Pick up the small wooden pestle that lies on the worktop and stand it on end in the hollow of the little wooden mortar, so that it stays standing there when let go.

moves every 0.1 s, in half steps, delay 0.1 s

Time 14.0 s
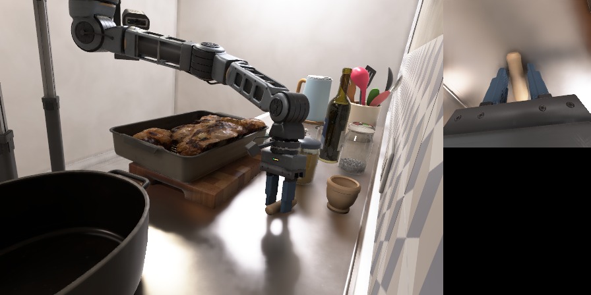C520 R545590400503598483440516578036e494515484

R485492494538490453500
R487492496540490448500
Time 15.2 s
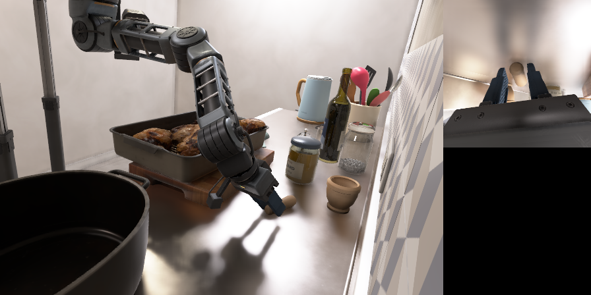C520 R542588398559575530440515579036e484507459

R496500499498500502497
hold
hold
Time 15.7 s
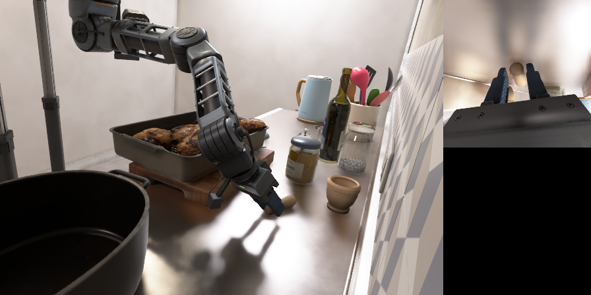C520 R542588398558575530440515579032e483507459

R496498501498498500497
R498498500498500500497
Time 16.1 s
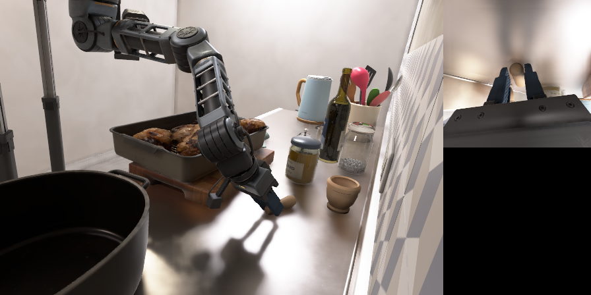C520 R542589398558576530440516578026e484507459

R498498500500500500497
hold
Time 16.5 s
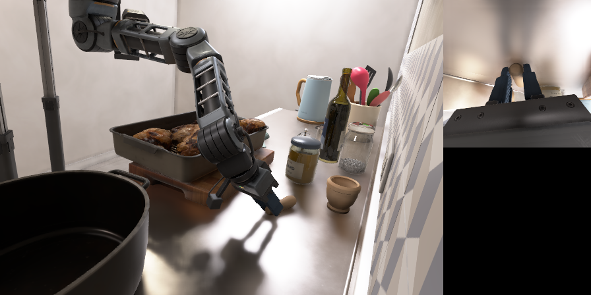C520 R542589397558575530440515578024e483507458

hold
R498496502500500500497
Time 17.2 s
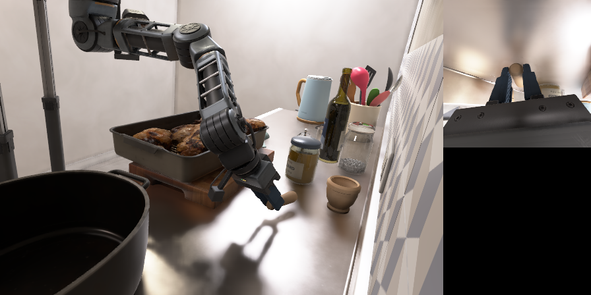C520 R542584398557578526438520576023e486503462

R521428503438476504500
R527428507430468507500
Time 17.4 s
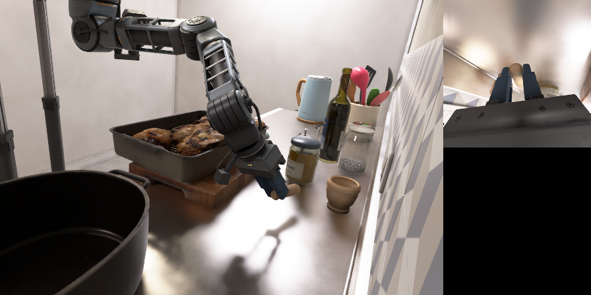C520 R544577398555582516434531569023e489498470

R527436507429464509500
R534440512427460512500
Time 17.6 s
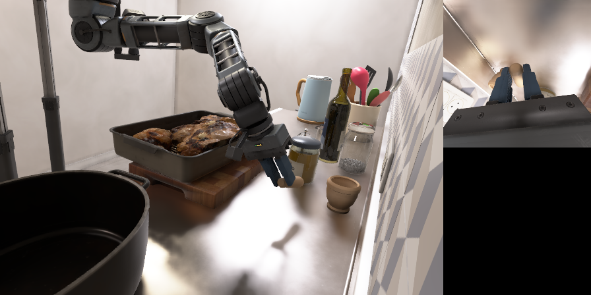C520 R547570398552585501427545551023e493494481

R538446513429456513500
R545450516433452513500
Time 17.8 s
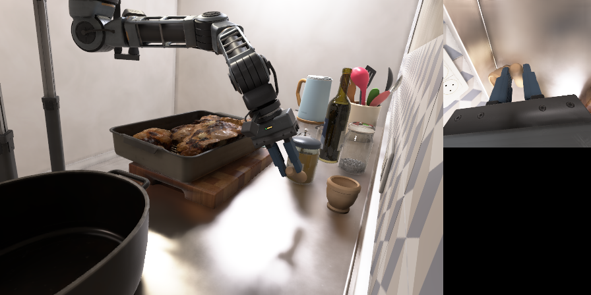C520 R551564399550585486419552527023e496494492

R549454520437448512500
R553460523439444512500
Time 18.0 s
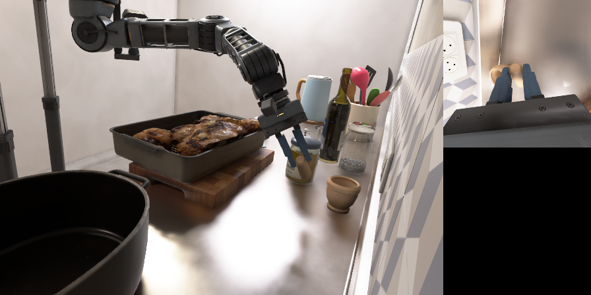C520 R555559401549583474414551499023e498495500

R558466525441442510500
R560476526442440508500
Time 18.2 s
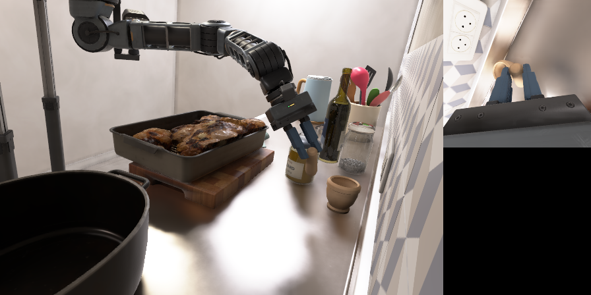C520 R561555403552578466415544471023e498498507

R560482528442442508500
R554490527447450509500
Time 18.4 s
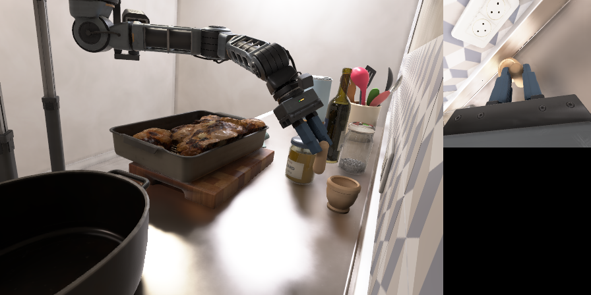C520 R568552406558572462423532444023e499503511

R548494526453460508500
R535498518467472506500
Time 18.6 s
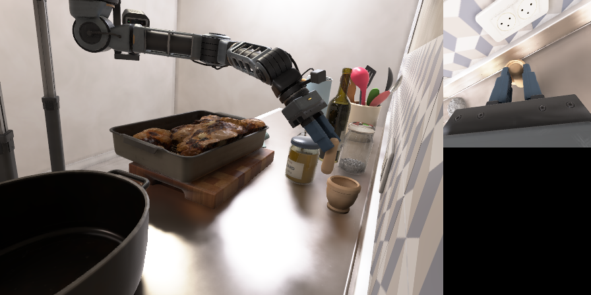C520 R574552409563567459435516426023e498508514

R524498511478484505500
R511498505
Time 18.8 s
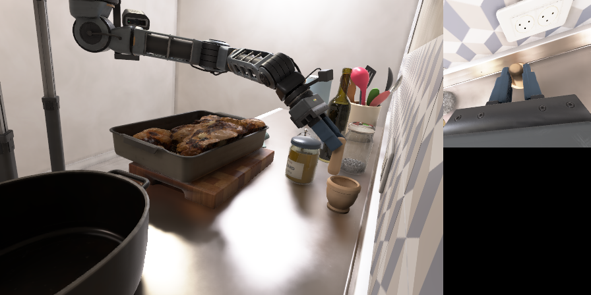C520 R579552411565563458443504418023e498513516

R503498504496498501500
hold
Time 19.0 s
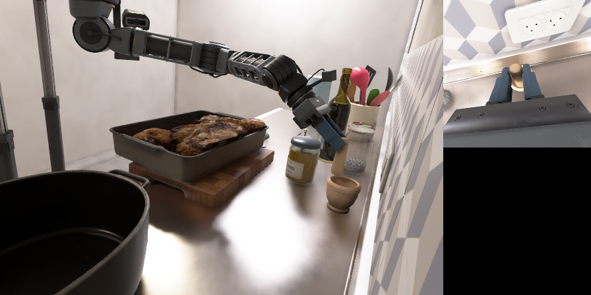C520 R580552412566562457446500416023e498514516

hold
hold
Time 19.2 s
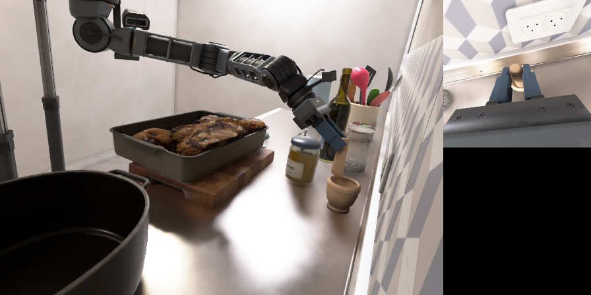C520 R580552412566561457446499416023e498515516

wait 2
R497496496
hold
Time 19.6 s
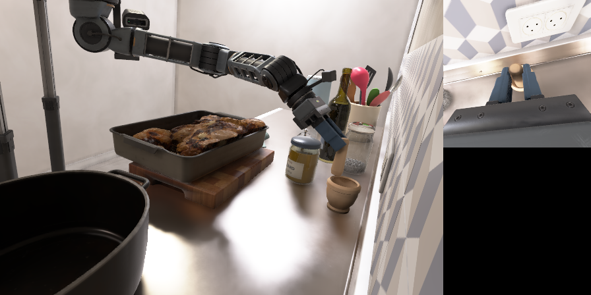C520 R580552412566561457446499416023e498515516

hold
hold
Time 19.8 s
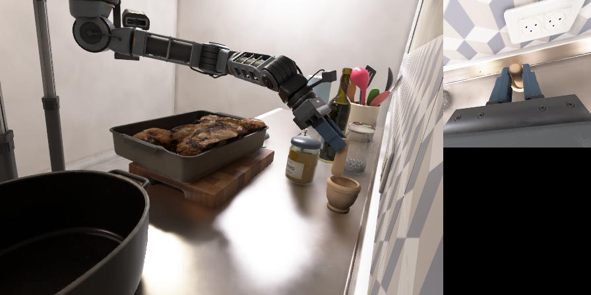C520 R580552412566561457446499416023e498515516

R503506496
R511518489498500498500
R515534488
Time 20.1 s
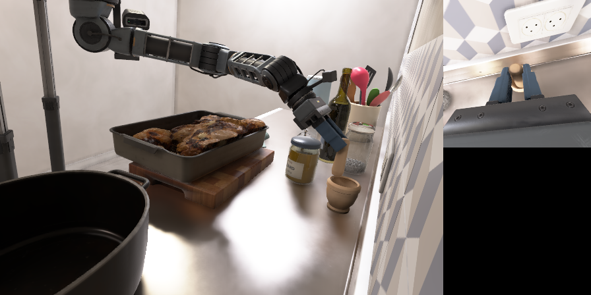C520 R581553411566561457446499416023e498515515

R515542492
R511546494
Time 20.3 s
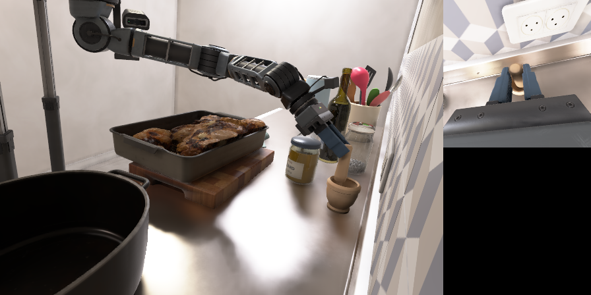C520 R583557410566561456446499416023e497517513

R506546497
R502536498502500500500
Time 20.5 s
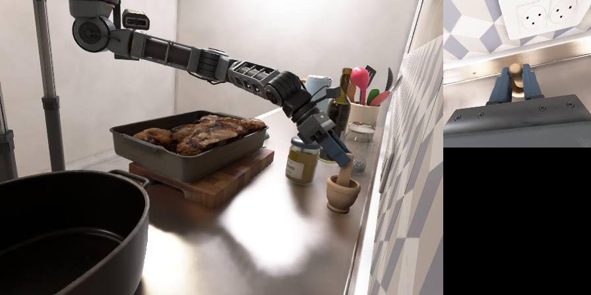C520 R584562409566561456446499416023e497520511

R498524498
R498514500
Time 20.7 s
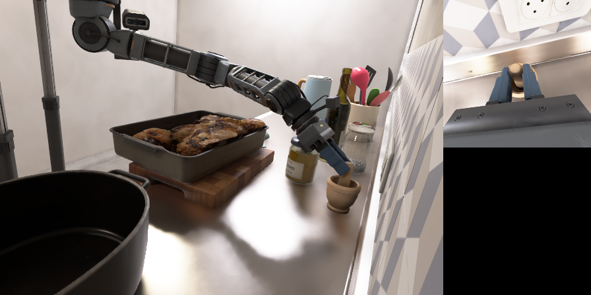C520 R585567409566561456446499416023e497523510

R498508502
hold
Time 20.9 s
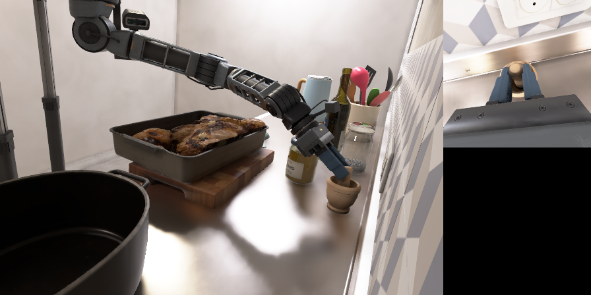C520 R585569409566561457446499416023e496524509

hold
R498502500500500500513
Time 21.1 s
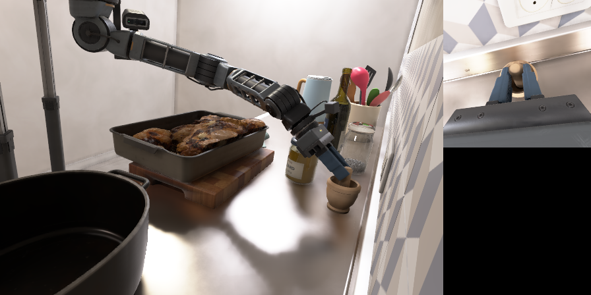C520 R585569409566561457446499416023e496524509

hold
hold
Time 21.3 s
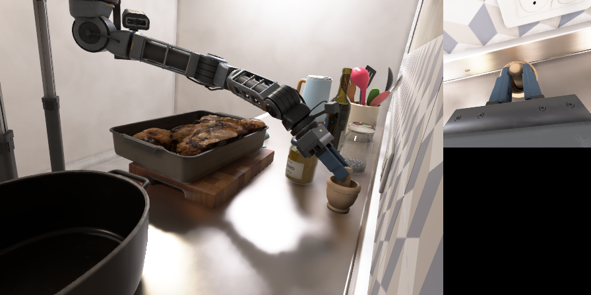C520 R585569409567561456446499416023e496524509

hold
hold
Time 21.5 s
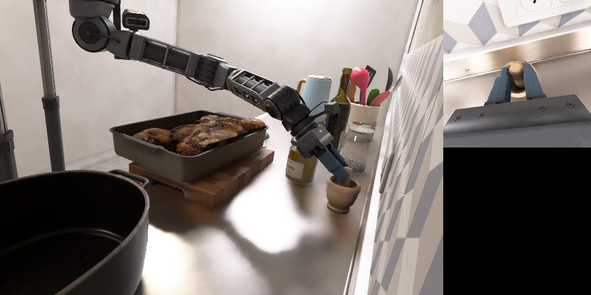C520 R585570409566561457446499416031e496524509

hold
R494490501
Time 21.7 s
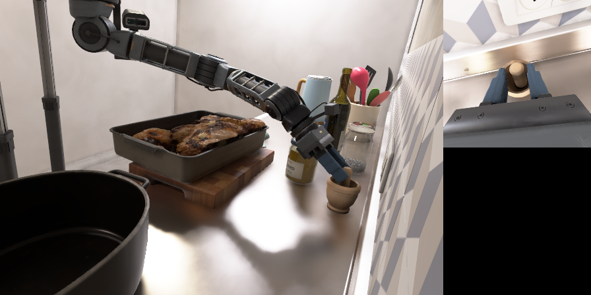C520 R585570409566561457446499416036e496525509

R488484502498500498500
R481474509
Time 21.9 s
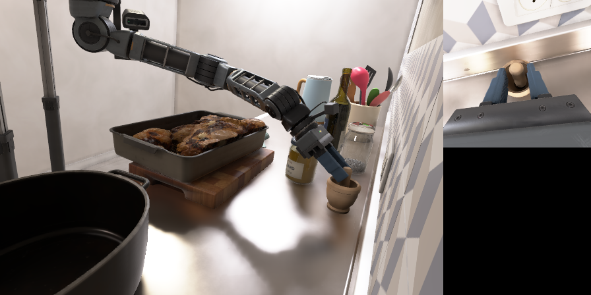C520 R584569409566561456446499416036e496524509

R472464516
R465450523500500500510
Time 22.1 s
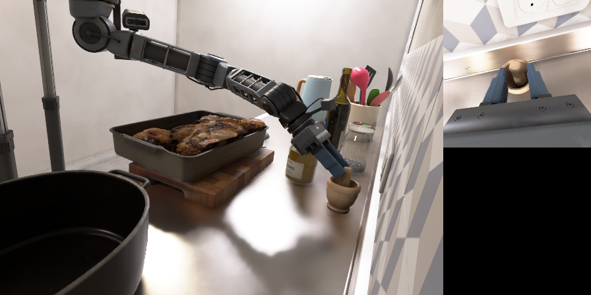C520 R582566410567560456446499416036e496524512

R457440528
R454434530500500500520
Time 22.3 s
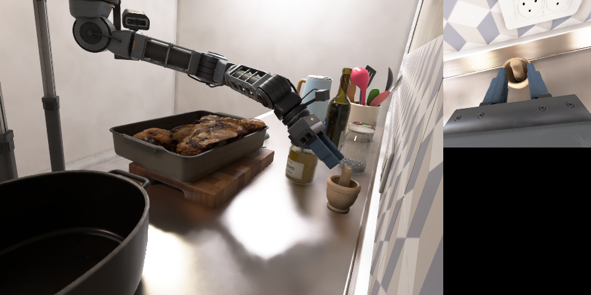C520 R578561412567560456446499416036e496523516

R450434531e501468550
R457442528500500500524e500470542
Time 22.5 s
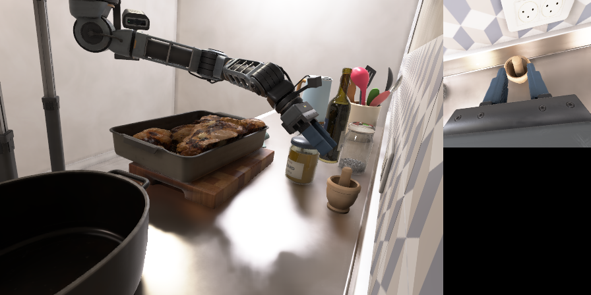C520 R573555416567560456446499416038e496520522

R468456520e498476533
R481474511
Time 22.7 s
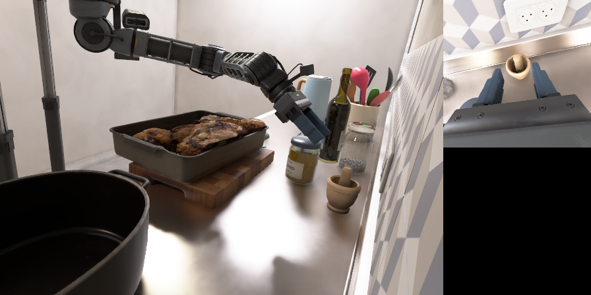C520 R569549418567560456446499416056e496517527

R490486503
hold
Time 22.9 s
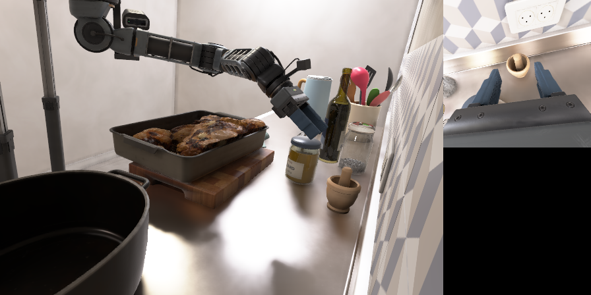C520 R568547419567560456446499416060e496515529

hold
R498498500
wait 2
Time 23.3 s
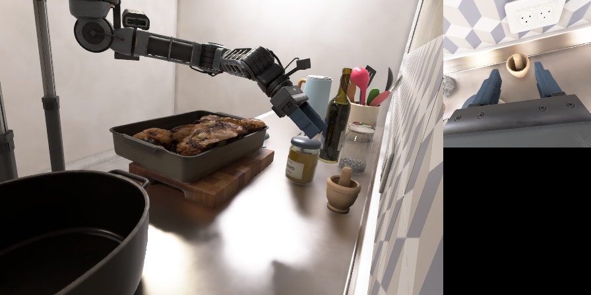C520 R568547419567560456446499416060e496515529

R498498500
hold
hold
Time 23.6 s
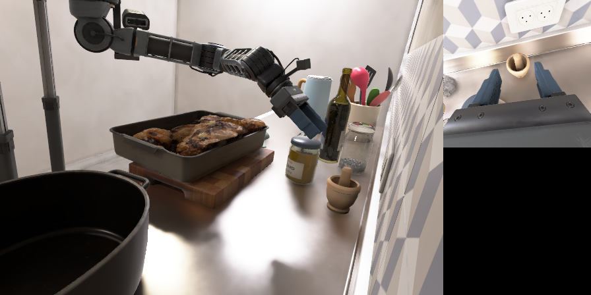C520 R568547419567560456446499416060e496515529

hold
hold
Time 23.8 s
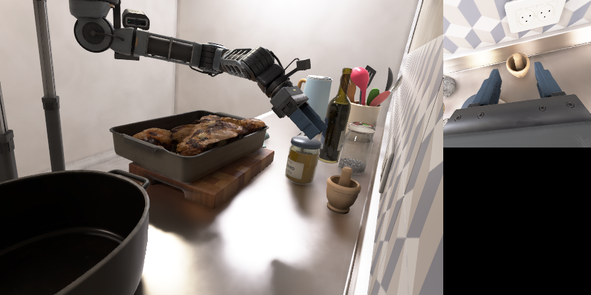C520 R568547419567560456446499416060e496515529

hold
hold
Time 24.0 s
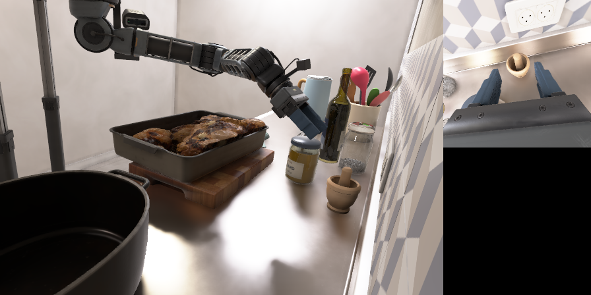C520 R568547419567560456446499416060e496515529

hold
hold
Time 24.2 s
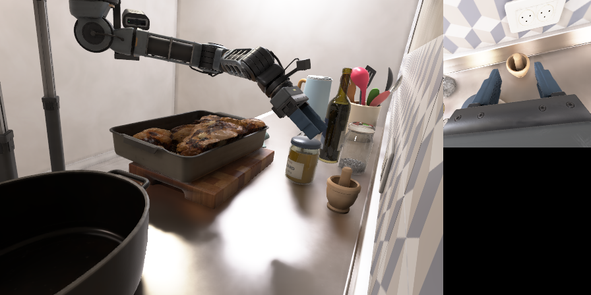C520 R568547419567560456446499416060e496515529

hold
hold
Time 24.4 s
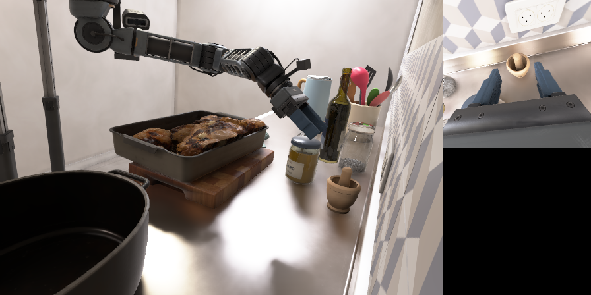C520 R568547419567560456446499416060e496515529

done
